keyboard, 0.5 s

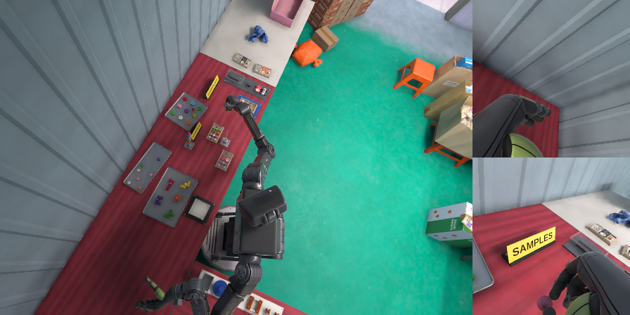R 166 1643 936, -34 94 4, -4 -5 100, 3, tips 18 33 106, 18 58 108, 7 44 68, -10 41 61, -21 40 55. L -198 1336 -131, -90 18 39, 29 -42 86, 96, tips 15 12 123, 21 -106 124, 4 -106 125, -13 -107 122, -28 -104 102. Base. Camera 1761, 13 93 33, 99 -14 0

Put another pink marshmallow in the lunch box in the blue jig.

R> d107 f65 w49 e6 l12 x2
